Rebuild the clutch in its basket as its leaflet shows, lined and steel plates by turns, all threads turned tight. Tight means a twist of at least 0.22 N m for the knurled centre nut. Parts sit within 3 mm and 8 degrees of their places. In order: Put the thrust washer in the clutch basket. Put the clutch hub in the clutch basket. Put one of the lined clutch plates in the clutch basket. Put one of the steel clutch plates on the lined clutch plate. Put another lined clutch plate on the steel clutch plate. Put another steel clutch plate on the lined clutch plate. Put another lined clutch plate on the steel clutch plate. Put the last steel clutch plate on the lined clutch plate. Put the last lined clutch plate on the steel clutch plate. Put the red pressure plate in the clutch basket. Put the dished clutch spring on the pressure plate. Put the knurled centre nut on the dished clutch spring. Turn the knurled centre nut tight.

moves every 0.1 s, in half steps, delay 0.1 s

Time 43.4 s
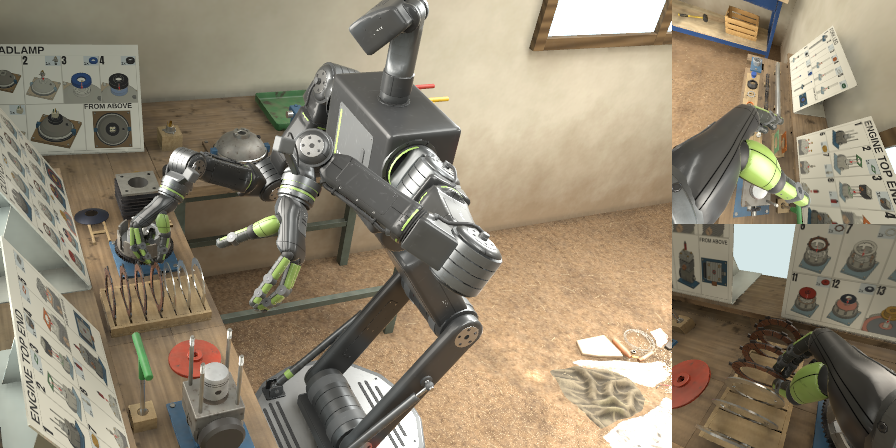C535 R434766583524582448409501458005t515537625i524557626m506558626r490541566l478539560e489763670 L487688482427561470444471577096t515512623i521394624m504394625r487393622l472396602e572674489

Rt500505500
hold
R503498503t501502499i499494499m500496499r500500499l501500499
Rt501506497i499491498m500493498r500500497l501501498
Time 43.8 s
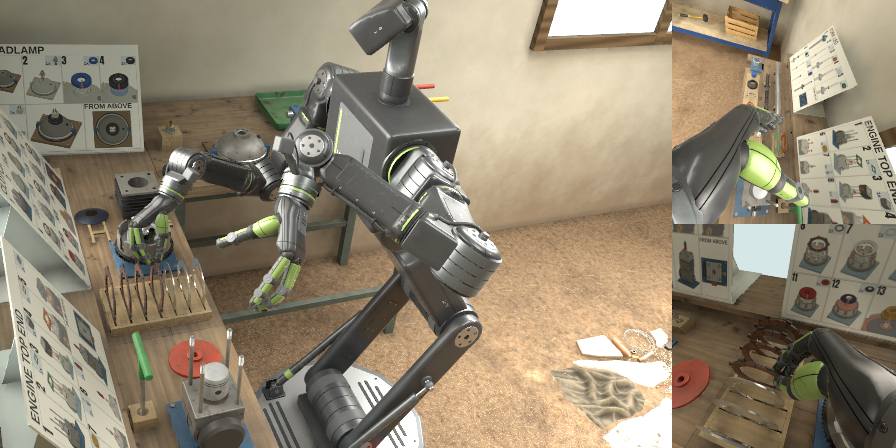C535 R434766583524582448409501458001t515541625i524557626m506558625r490541566l478539560e489763670 L487688482427561470444471577096t515512623i521394624m504394625r487393622l472396602e572674489

Rt502511495i498488497m499491497l501500497
R502496504t501511495r500500497l501500497
R503476503m499494497r500500497l501500497
R502454506499500503500t501509496m500496498
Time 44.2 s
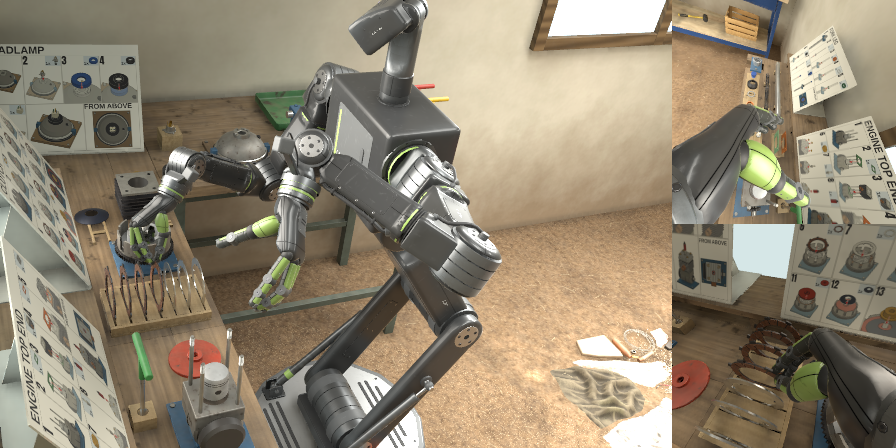C535 R433765583524582448409501458000t515545622i524555626m506554624r490540563l479539557e489763670 L487688482427561470444471577096t515512623i521394624m504394625r487393622l472396602e572674489

R502432514496500512500t501505499i498493497m500496499r500500497l500500498
R498420527492498523500t501506498i498494497m500496499r500500497l500500498
R496418534488500529500t502507497m500496498l500500498
R496426538487502531500t502508497i499493497m500495498r500501497l500501498
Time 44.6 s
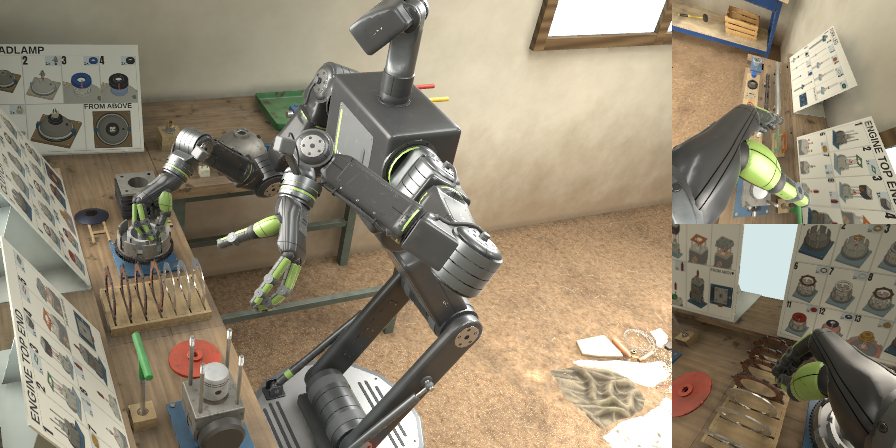C535 R433751587515582445410488458000t515546622i523552625m506553624r490540560l479539554e486761671 L487688482427561470444471577096t515512623i521394624m504394625r487393622l472396602e572674489

R499446539488506533500
R500468537489510532500m500496498r500501498l500501499
R503484533490514534500t501504499i498495499m500497499r500501498l500501498
R502496532490516534500t500498501i499498500m500501500
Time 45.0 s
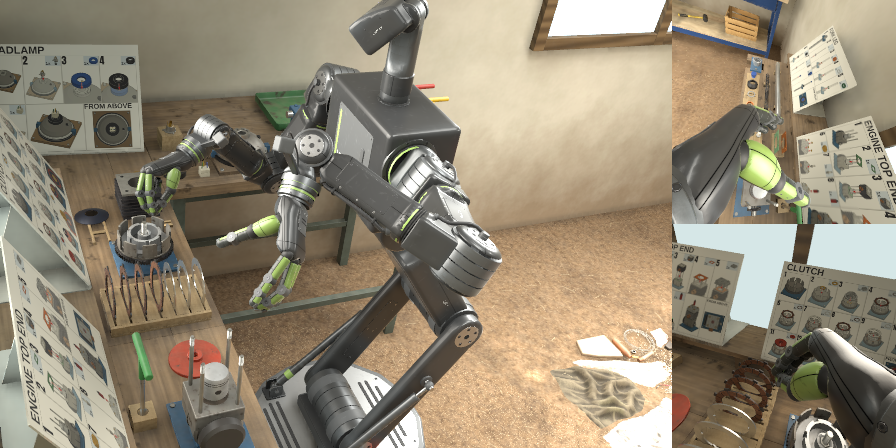C535 R432740595491578438414463466000t515546622i525551625m506552624r490541557l478540552e490762679 L487688482427561470444471578096t515512623i521394624m504394625r487393622l472396602e572674489

R502504532492516533500r500501500l500501500
R503510533494514533500m499500500r500500502l501500502
R501514534493512535500i499497499m500499500r500500503l501499503
R501516534493508535500r500500503
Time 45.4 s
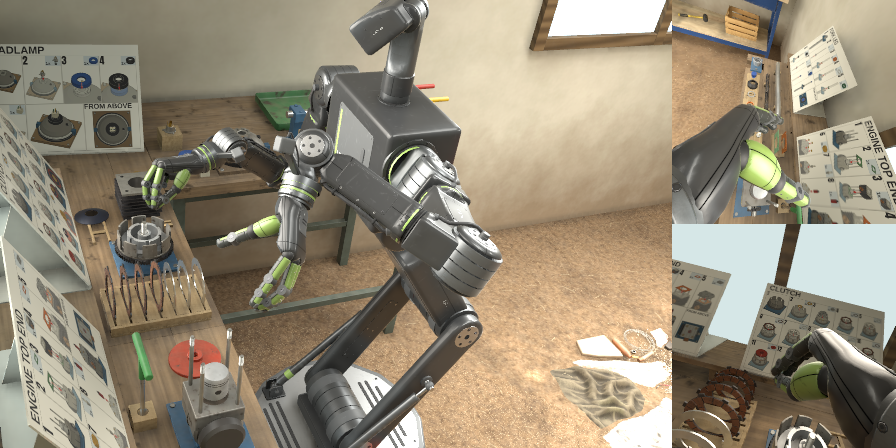C535 R431741601465569436423441478000t515544623i524552626m506554625r490542558l478541552e506766685 L487688482427561470444471577096t515512623i521394624m504394625r487393622l472396602e572674489

R499518535493500535500r500500502l500499502
R498518538494494537500t500501500
R496520538493490535500l500500501
R495520536492486533500
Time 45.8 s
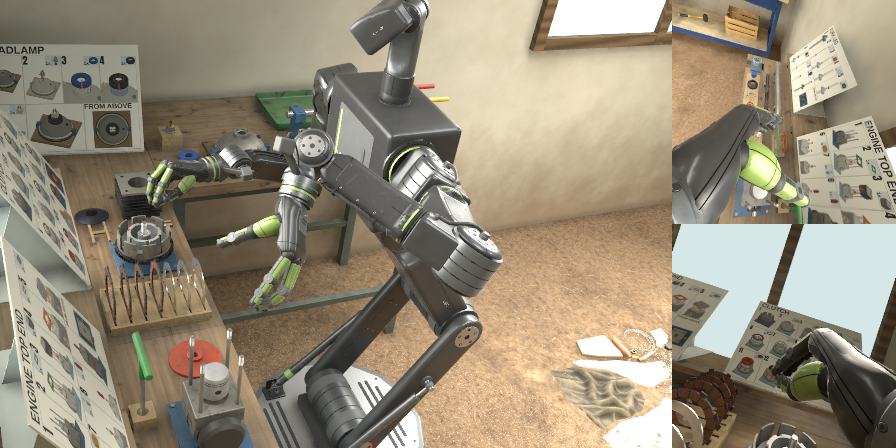C535 R430745609449554433441421481000t515544623i524551626m506553625r490542560l478540554e518765695 L487688482427561470444471577096t515512623i521394624m504394625r487393622l472396602e572674489

R494520537492482533500i499497499m500499500
R494520539491480532500
R495522541491478532500
R493526542491480532500m500498499
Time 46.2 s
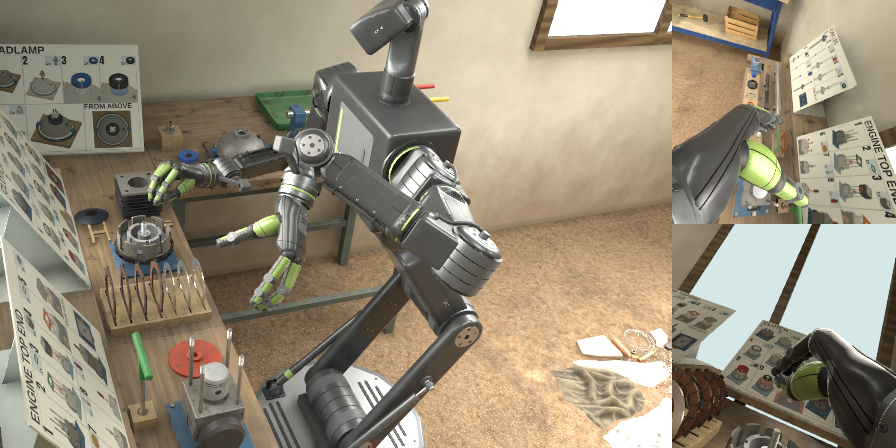C535 R428749616447537424465409480000t515544623i524551626m506553625r490542560l478540555e515756710 L487688482427561470444471578096t515512623i521394624m504394625r487393622l472396602e572674489

R491534547489482532500
R492538551488486533500
R495538547489490531500
R496532538490496523500
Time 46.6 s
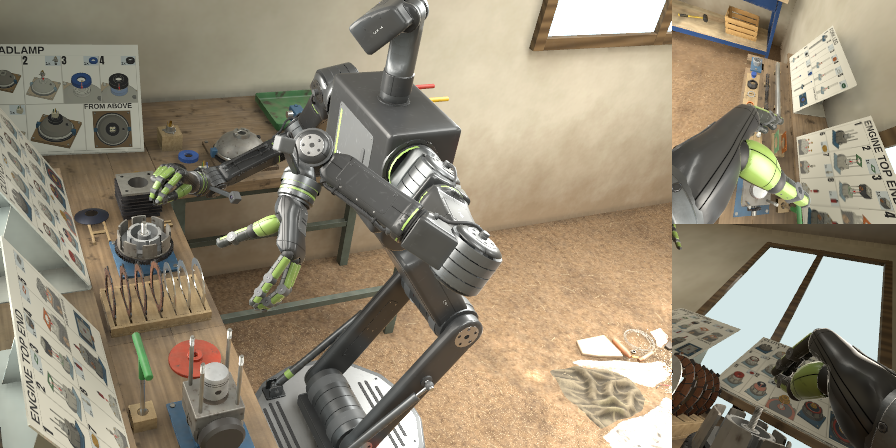C535 R426756626450518416490402484000t515544623i524551626m506553625r490542560l478540555e508751715 L487688482427561470444471578096t515512623i521394624m504394625r487393622l472396602e572674489

R498520522493498514500
hold
hold
hold
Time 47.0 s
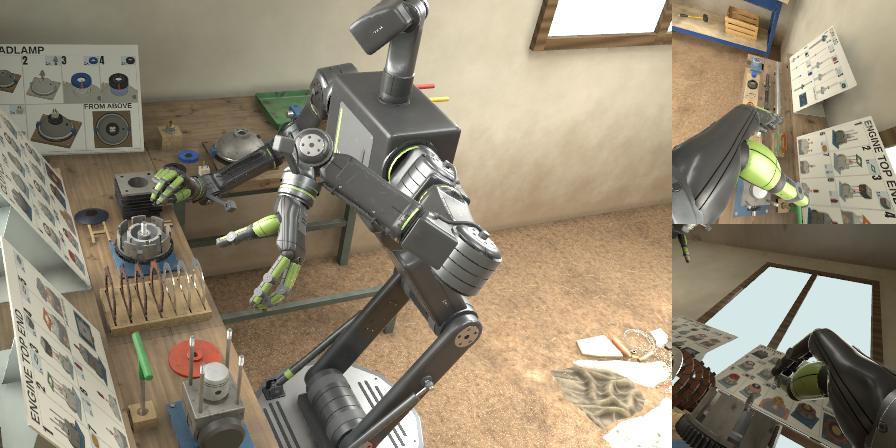C535 R426760629450510414499401489000t515544623i524551626m506553625r490542560l478540555e506753712 L487688482427561470444471577096t515512623i521394624m504394625r487393622l472396602e572674489

hold
hold
R502498499
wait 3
R499474498i499498499m500500499r500499501
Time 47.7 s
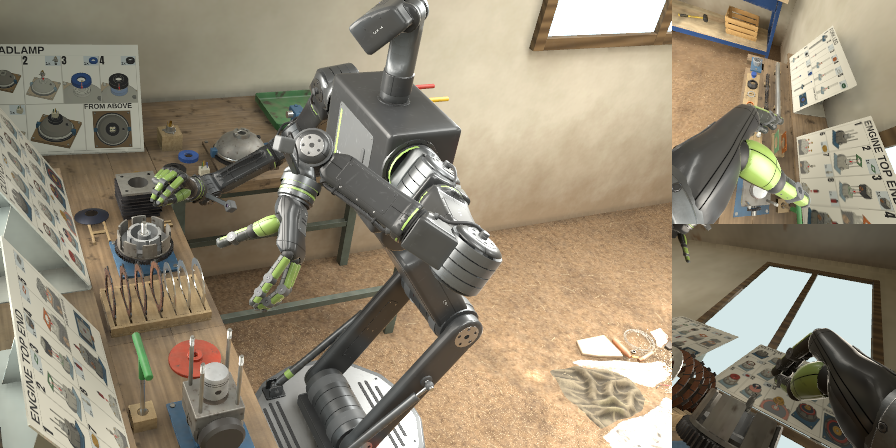C535 R426760629450511414499401488000t515544623i524551626m506553625r490542560l478540555e506753712 L487688482427561470444471577096t515512623i521394624m504394625r487393622l472396602e572674489

R491454493500502496500t500496501i500503500m500503500r500500502l500500502
R468466480502504484500t500491501i501508500m500507500r500500502
R449490465501508471500t500489501i501512501m500507501r500500502
R441498457499510466500i500507500r500500502l500500502
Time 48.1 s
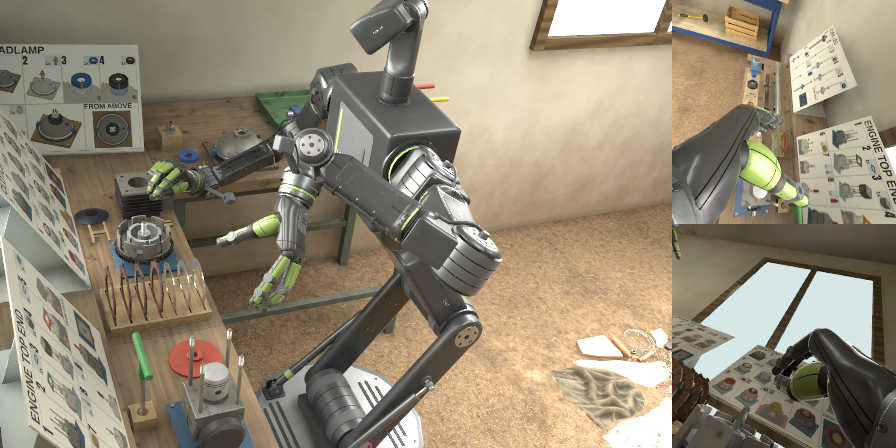C535 R423754627449514415493401488000t515541624i524554626m506555625r490541562l478540556e505752714 L487688482427561470444471578096t515512623i521394624m504394625r487393622l472396602e572674489

R443494456499512466500r500500502
R450490456501512465500m500501500r500500502l500500502
R456486455501514465500
R465482456499516466500r500499501
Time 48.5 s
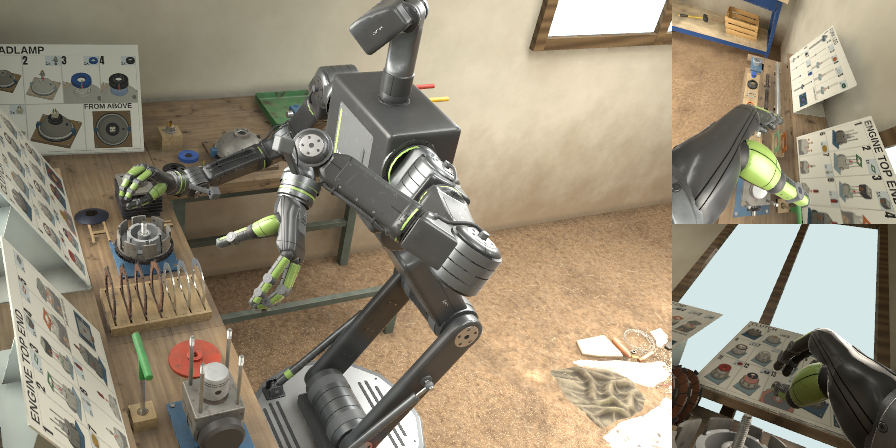C535 R411754617449527419467406489013t515533624i524561626m506560626r490541564l478540558e499755707 L487688482427561470444471577096t515512623i521394624m504394625r487393622l472396602e572674489

R472480457499516466500r500499501l501499501
R480478456501514465500r500499501
R486478456501510465500
R493480457501508465500
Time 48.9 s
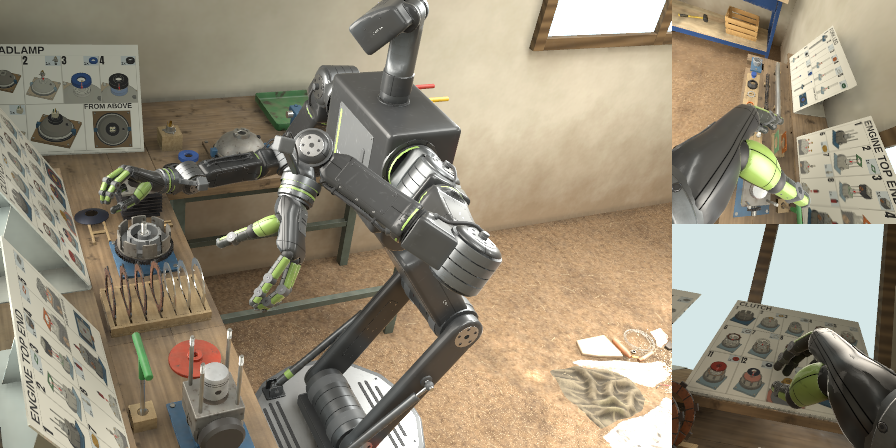C535 R404750608449541424443418494013t515533624i524561626m506561625r490540566l479539559e498760696 L487688482427561470444471577096t515512623i521394624m504394625r487393622l472396602e572674489

R499480460500506463500
R506482461502500462500
R509482464503494464500
R518482469506490467500
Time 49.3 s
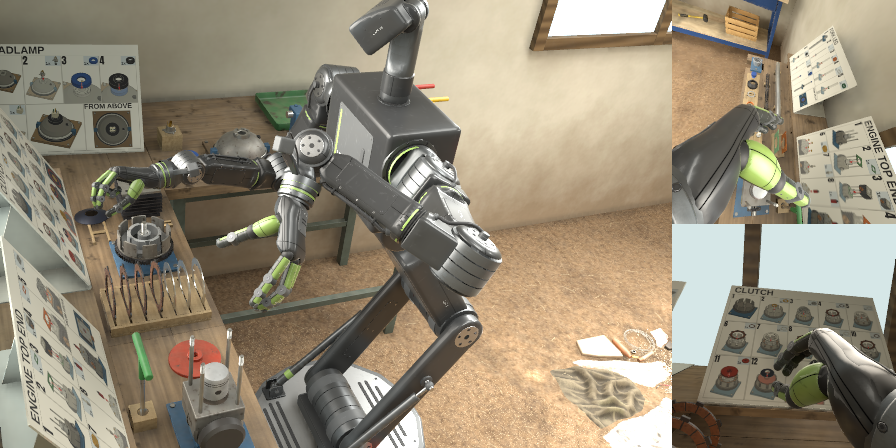C535 R404747599460554426423436495013t515533624i524561626m506561625r490540566l479539560e496764683 L487688482427561470444471577096t515512623i521394624m504394625r487393622l472396602e572674489

R524484473508486467500
R527484476509484468500
R528484480511484469500
R534484484514482471500
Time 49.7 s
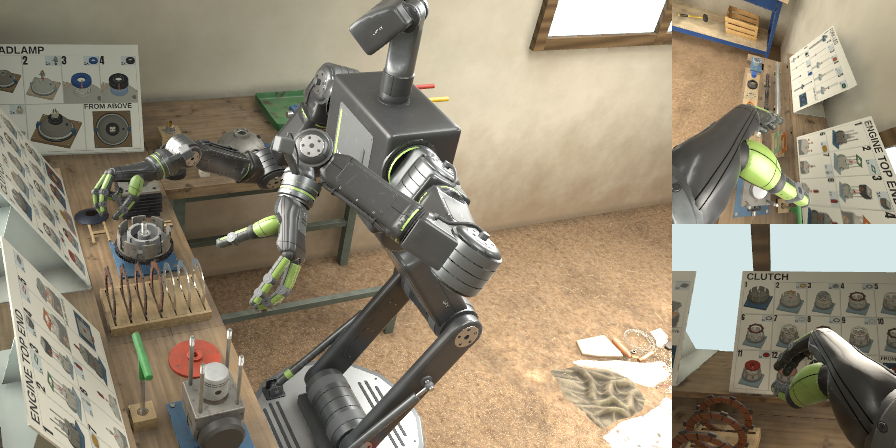C535 R409744592482565426411457484013t515533624i524561626m506561625r490540566l479539560e487760681 L487688482427561470444471577096t515512623i521394624m504394625r487393622l472396602e572674489

R540484488517480472500
R545486493519482473500
R546490496520486475500
R548496500521488476500
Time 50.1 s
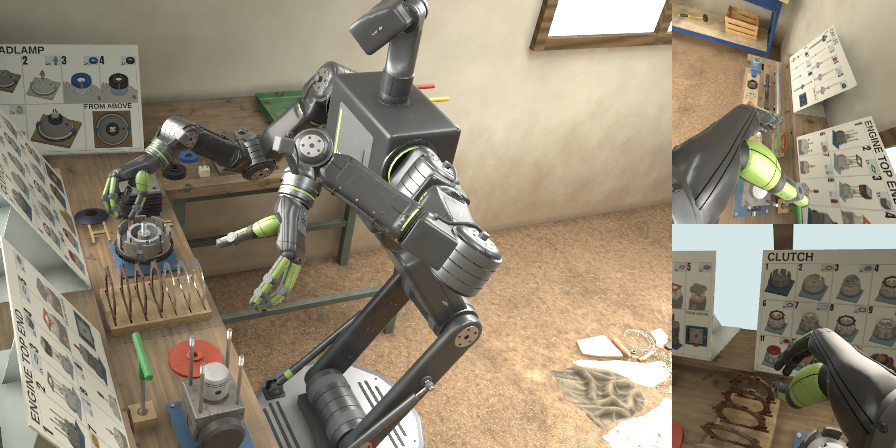C535 R419742589507575434408480468013t515533624i524561626m506561625r490540566l479539560e477754680 L487688482427561470444471577096t515512623i521394624m504394625r487393622l472396602e572674489

R546506503521488478500
R534536504516492485500
R522562502510496492500
R514568498
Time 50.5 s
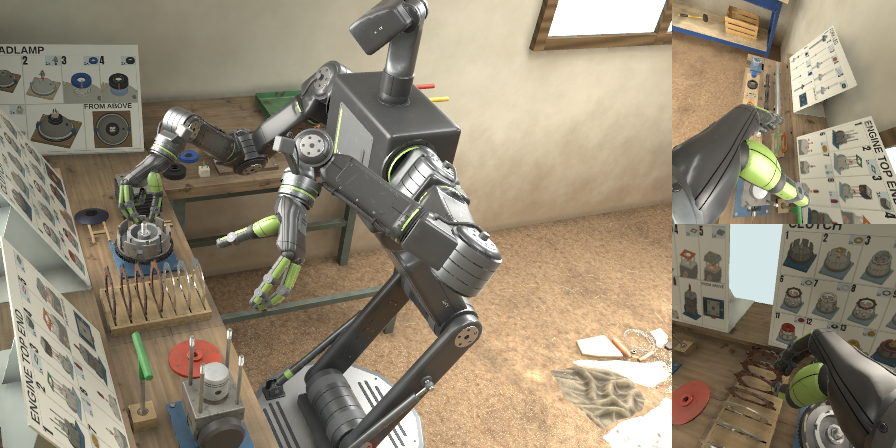C535 R428746589523581446409498459013t515533624i524561626m506561625r490540566l479539560e473752679 L487688482427561470444471577096t515512623i521394624m504394625r487393622l472396602e572674489

R510556494
R510548487500500500500
R508536484
R506518489
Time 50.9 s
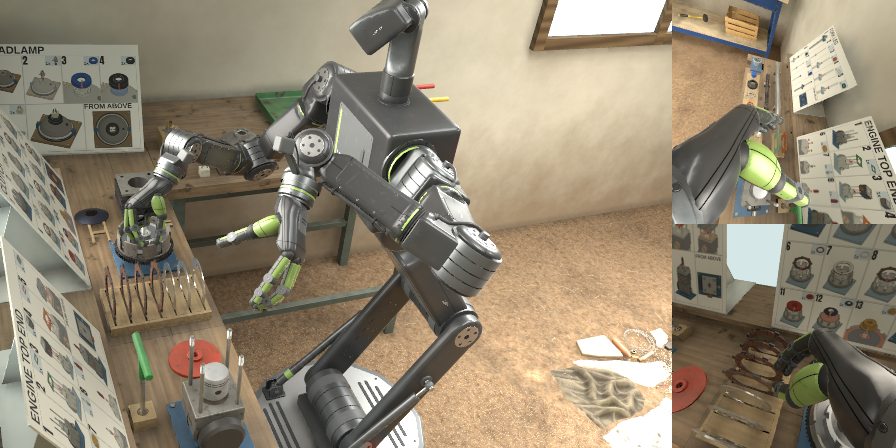C535 R431759587525582448409501458013t515533624i524561626m506561625r490540566l479539560e479756680 L487688482427561470444471577096t515512623i521394624m504394625r487393622l472396602e572674489

hold
hold
R502498504
hold
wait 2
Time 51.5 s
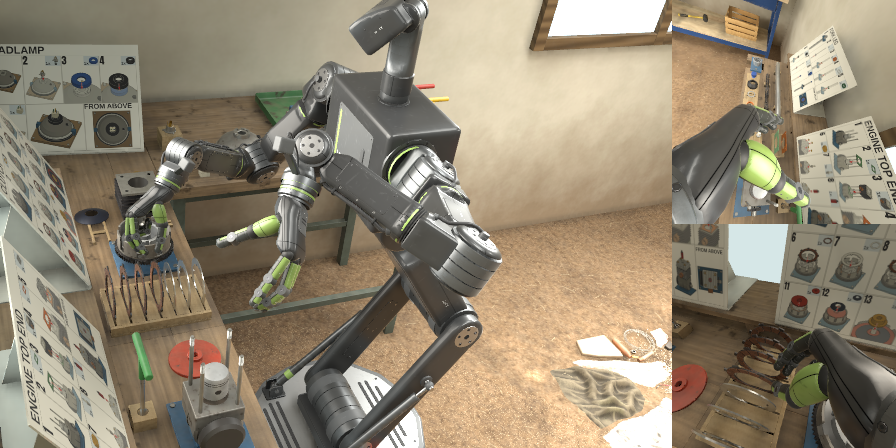C535 R431761586524582448409501458013t515533624i524561626m506561625r490540566l479539560e480757679 L487688482427561470444471577096t515512623i521394624m504394625r487393622l472396602e572674489

hold
R502498504
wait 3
R505510496
R510522487
R513526484
R511522485
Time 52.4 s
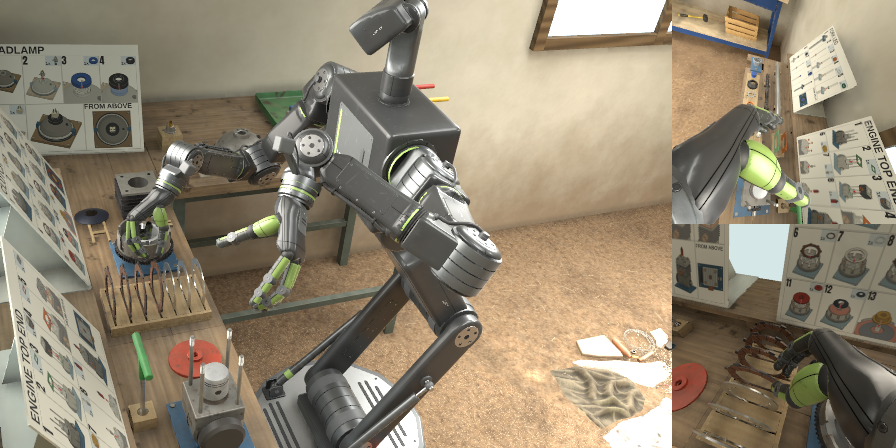C535 R432764584525582448409501458013t515533624i524561626m506561625r490540566l479539560e481757678 L487688482427561470444471577096t515512623i521394624m504394625r487393622l472396602e572674489

R508512493
hold
hold
Rt500506500i500494500m500495500
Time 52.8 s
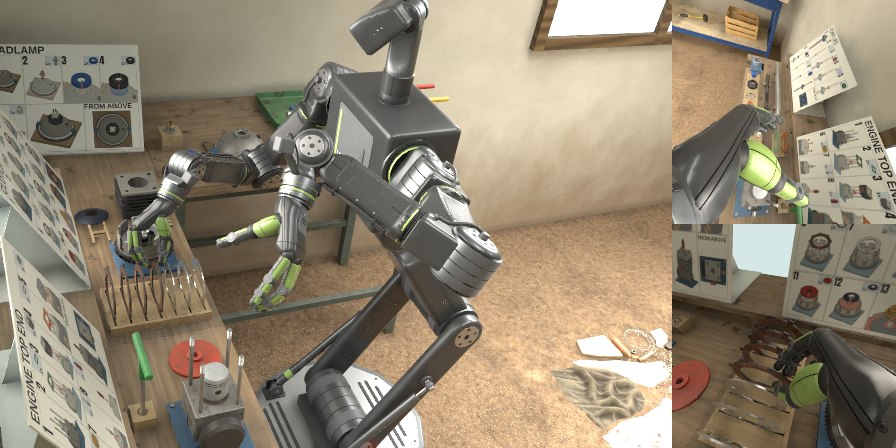C535 R434767582524582448409501459013t515533624i524561626m506561625r490540566l479539560e483759677 L487688482427561470444471577096t515512623i521394624m504394625r487393622l472396602e572674489

hold
Ri500494500m500495500
Rt500505500i500493500m500494500
Rt500505500m500494500
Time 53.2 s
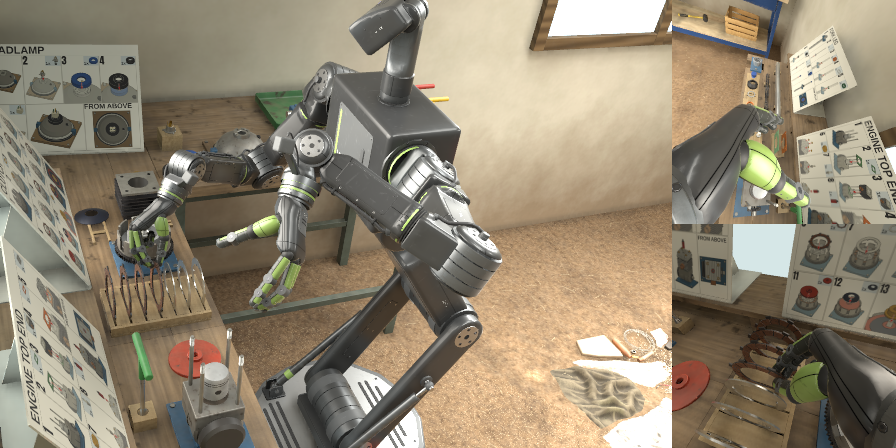C535 R434767582524582448409501459002t515538625i524555626m506556626r490540566l479539560e483759677 L487688482427561470444471577096t515512623i521394624m504394625r487393622l472396602e572674489

Rt500501499i499497499m500499499
R503500501t501507497i498496497m499497497r500500499l500500499
Rt501513495i498495497m499495496r500500497l500500497
Rt502516494i498493496m499493496l501500497
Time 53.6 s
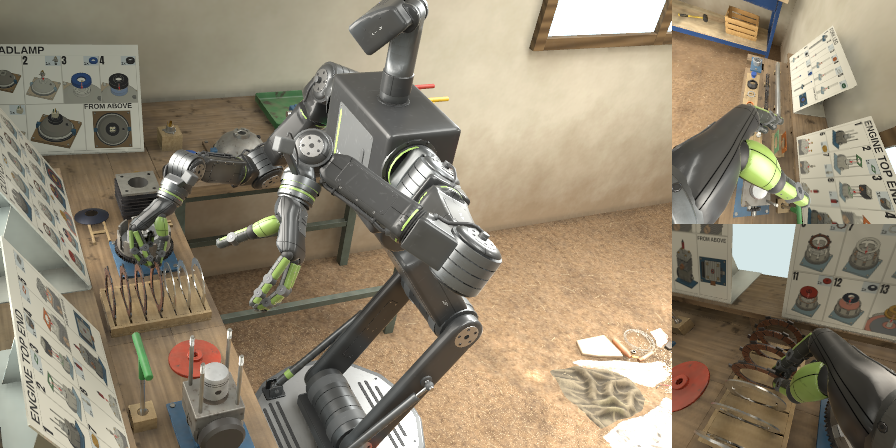C535 R433767582524582448409501459000t515539624i524553626m506554625r490540565l479539559e483759677 L487688482427561470444471577096t515512623i521394624m504394625r487393622l472396602e572674489

Rm500494497r500500497
Rt502514495i498492497r500500497l501501497
R502486504t502513495
R500464504r500500497
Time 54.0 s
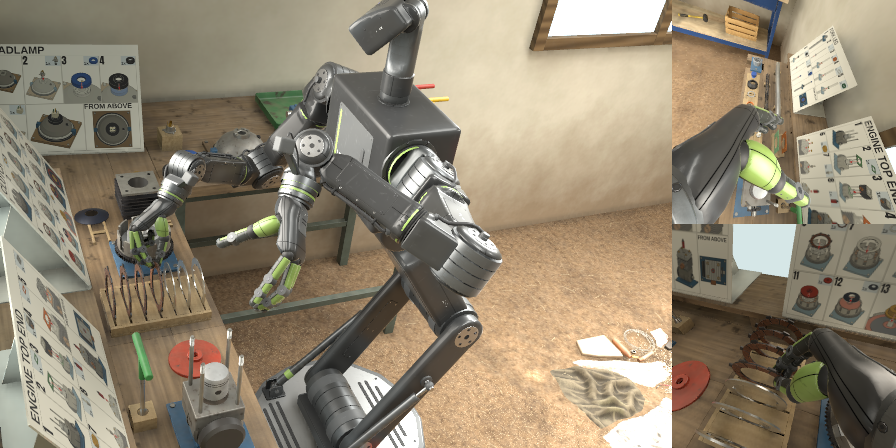C535 R434767582524582448409501459000t515540624i524553626m507554625r490540561l479540555e483759677 L487688482427561470444471577096t515512623i521394624m504394625r487393622l472396602e572674489

R497436510497500508500m499493497r500500497l500500498
R496420523492498518500
R498416533490498528500r500501498l500500498
R499418539487498531500
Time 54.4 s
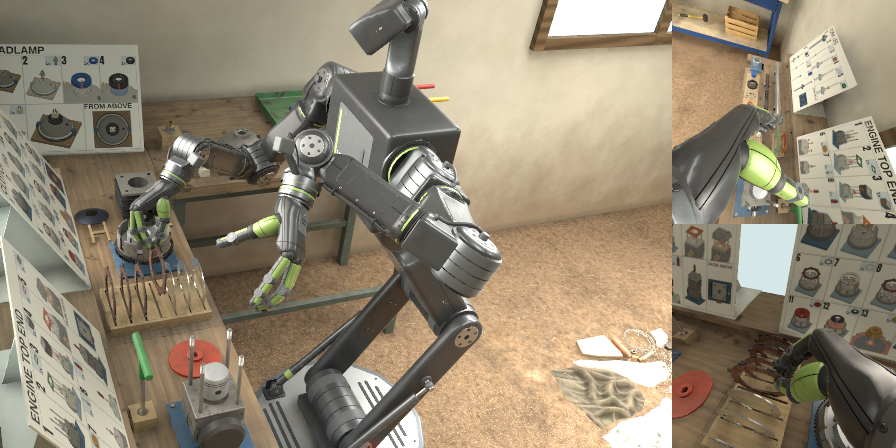C535 R433754585517582445410491458000t515540624i524553626m506554625r491540558l479540553e480757678 L487688482427561470444471577096t515512623i521394624m504394625r487393622l472396602e572674489

R497434540486496534500
R496456538486496536500r499501499l500501499
R497480540486498536500
R499496539486498534500
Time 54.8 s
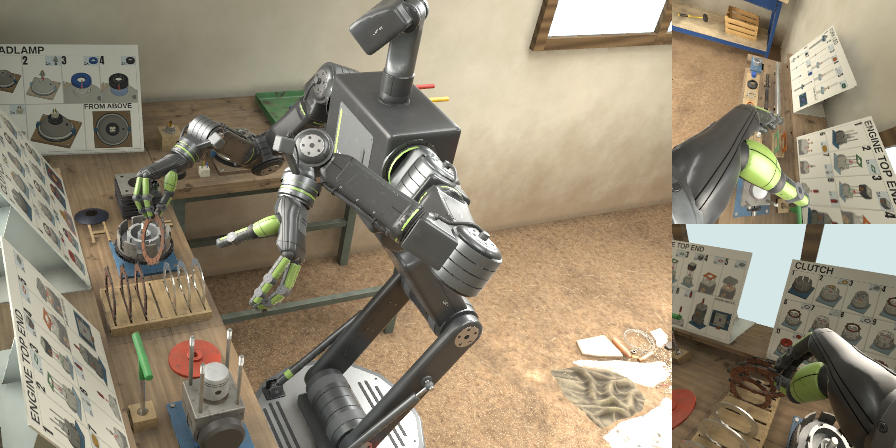C535 R431742593497578438416464459000t515540624i524553626m506554625r490541557l479540552e483756688 L487688482427561470444471577096t515512623i521394624m504394625r487393622l472396602e572674489

R499506539485496536500r500501499l500501499
R499512539485496536500
R499516539485498536500
R499518539485498536500
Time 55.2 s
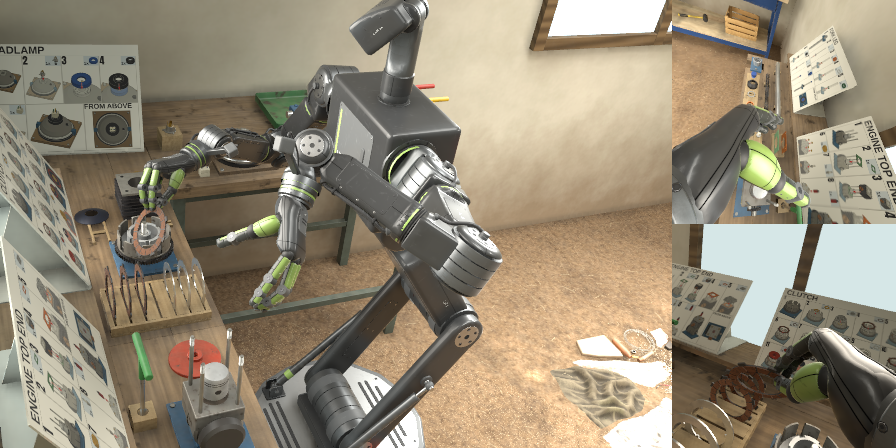C535 R430743601479568429430439463000t515540624i524553626m506554625r490542556l478542551e494756701 L487688482427561470444471578096t515512623i521394624m504394625r487393622l472396602e572674489

R498520538486498536500
R496520538485498536500
R496520538485496536500
R497522540485496536500
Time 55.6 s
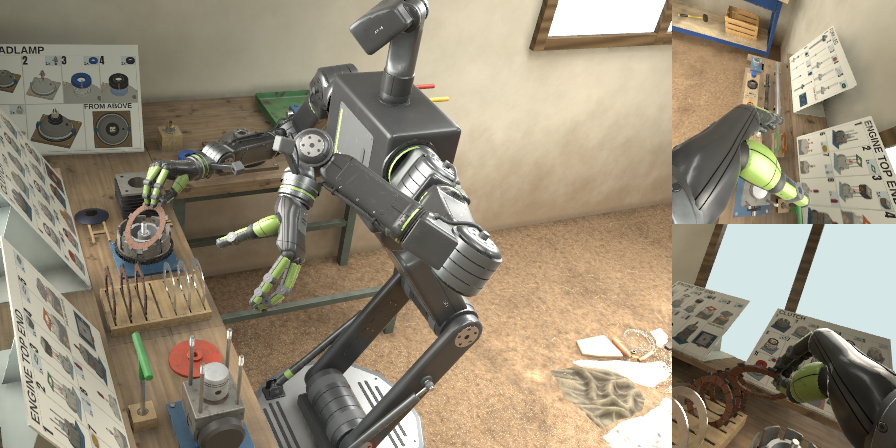C535 R428747608463552423450419470000t515540624i524553626m506554625r490542556l478542551e502752713 L487688482427561470444471577096t515512623i521394624m504394625r487393622l472396602e572674489

R496524543485498536500
R497528545485498536500
R495534547486496536500
R493540552486496536500
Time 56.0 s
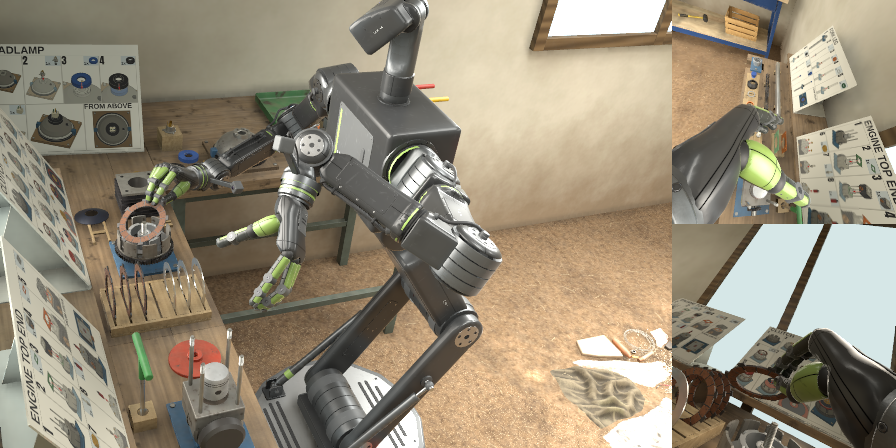C535 R427752617453532418474406478000t515540624i524553626m506555625r490542556l478542551e502746719 L487688482427561470444471578096t515512623i521394624m504394625r487393622l472396602e572674489

R492540551486496534500
R494538543488498529500
R496526532490498519500
hold
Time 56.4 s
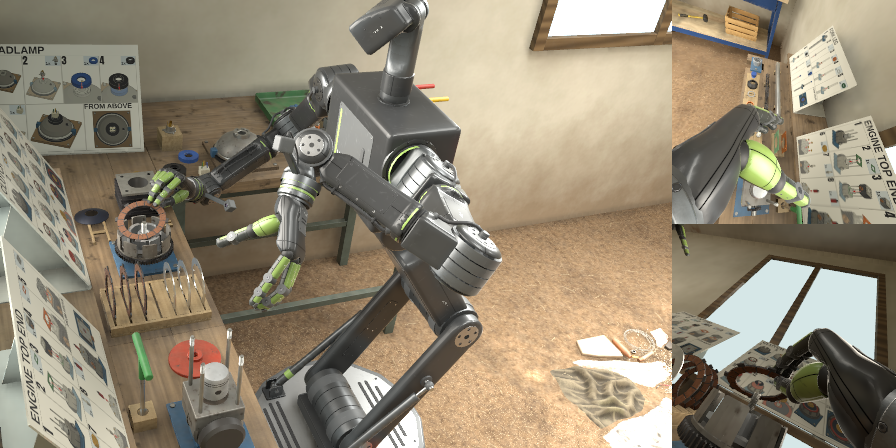C535 R425761627449513415497401487000t515540624i524553626m506555625r490542556l478542551e500748716 L487688482427561470444471578096t515512623i521394624m504394625r487393622l472396602e572674489

R501498502499500503500
hold
hold
hold
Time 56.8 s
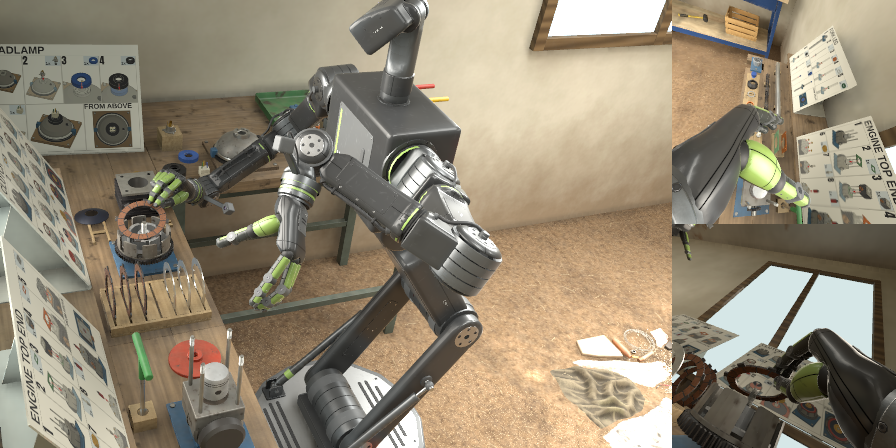C535 R425761628449511414499401488000t515540624i524553626m506555625r490542556l478542551e499749715 L487688482427561470444471577096t515512623i521394624m504394625r487393622l472396602e572674489

hold
R502498499
hold
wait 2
R503508503495502493500
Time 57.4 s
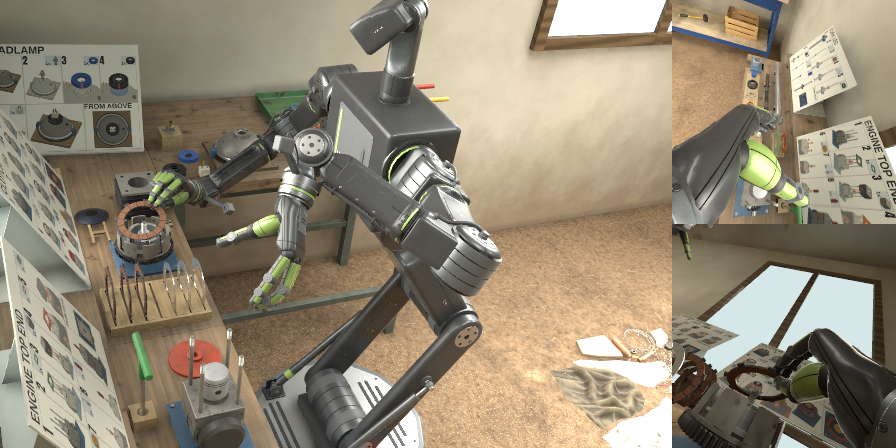C535 R425761628449511414499401488000t515540624i524553626m506555625r490542556l478542551e499749715 L487688482427561470444471577096t515512623i521394624m504394625r487393622l472396602e572674489

R506516504493504488500
R507520501t502512496m499492496r500501499
R504518500498502496500
R503518501498500496500
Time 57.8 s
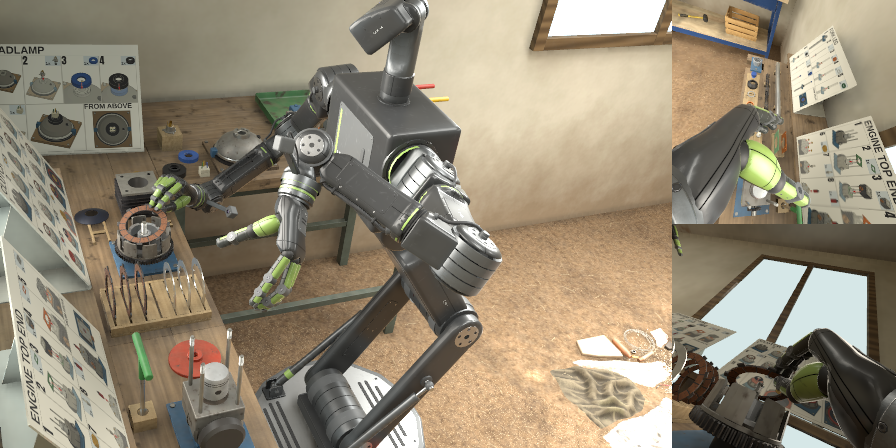C535 R426765628449511415493401491000t515540624i524553626m506554625r490543556l478542551e501751714 L487688482427561470444471577096t515512623i521394624m504394625r487393622l472396602e572674489

R503516501
R501510502
hold
hold
